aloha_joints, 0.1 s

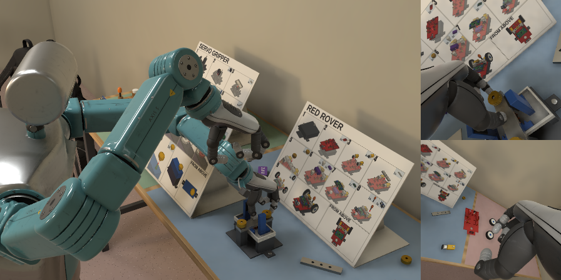R joints 151 48 -95 94 98 -93 46, 520 -248 423, 0 0 -100, 100 0 0, 19, tips 17 23 106, 17 71 107, 6 43 74. L joints 100 11 -93 77 50 -86 91, 646 55 77, 0 0 -100, -92 -39 0, 22, tips 15 -23 124, 15 -76 126, 6 -43 74. Torso joints 193. Base. Camera 370 -1068 928, 11 87 -48, 99 -13 -2
[1.753, 0.191, -1.618, 1.343, 0.881, -1.508, 1.593, 0.23, 0.015, -0.023, 0.124, 0.015, -0.076, 0.126, 0.006, -0.043, 0.074, 2.643, 0.830, -1.651, 1.633, 1.703, -1.623, 0.798, 0.20, 0.017, 0.023, 0.106, 0.017, 0.071, 0.107, 0.006, 0.043, 0.074, 0.193, 0.000, 0.000, 0.000]

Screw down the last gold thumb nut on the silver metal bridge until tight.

[1.749, 0.153, -1.609, 1.249, 0.884, -1.471, 1.543, 0.20, 0.015, -0.022, 0.124, 0.016, -0.069, 0.125, 0.006, -0.043, 0.073, 2.643, 0.829, -1.651, 1.633, 1.703, -1.623, 0.799, 0.20, 0.017, 0.023, 0.106, 0.017, 0.071, 0.107, 0.006, 0.043, 0.074, 0.193, 0.000, 0.000, 0.000]
